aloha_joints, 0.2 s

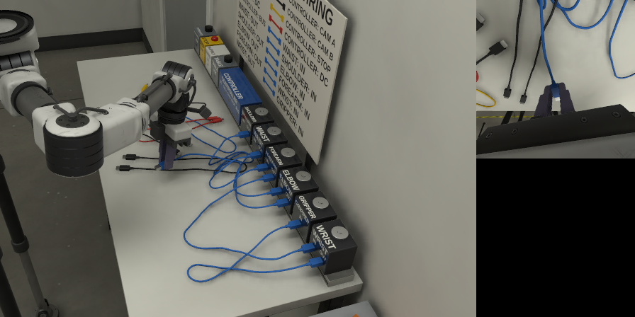R joints 78 97 -97 133 95 -89 -145, 546 -93 874, -16 -9 -98, 34 -94 3, 15. Torso joints 635. Base. Camera 364 -1055 1696, 28 72 -64, 95 -31 6
[1.363, 1.696, -1.693, 2.330, 1.656, -1.562, -2.531, 0.13, 0.635, 0.000, 0.000, 0.000]

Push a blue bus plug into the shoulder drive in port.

[1.311, 1.696, -1.673, 2.304, 1.653, -1.545, -2.182, 0.00, 0.635, 0.000, 0.000, 0.000]
